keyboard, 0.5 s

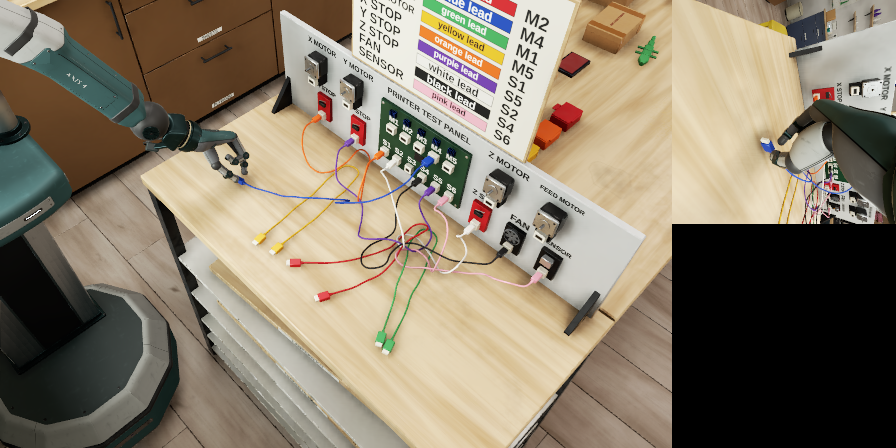R -224 977 914, 43 84 -33, 61 0 79, 3, tips 15 35 123, 16 62 124, 6 43 72. Base. Camera 1009, -1 78 62, 100 1 0

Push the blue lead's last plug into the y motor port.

> r3 z7 thumb -1 -10 2 index -1 7 3 middle 0 1 4
